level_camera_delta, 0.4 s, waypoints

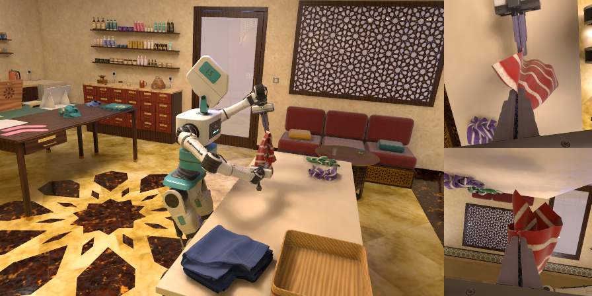R 310 689 1862, 37 7 93, -93 0 37, 2. L 304 486 1938, 25 96 -9, -92 26 31, 2. Base. Camera 857, 1 30 95, 100 -5 0

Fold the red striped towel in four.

R479465454475499509501 L500500500500500500501 B500500500
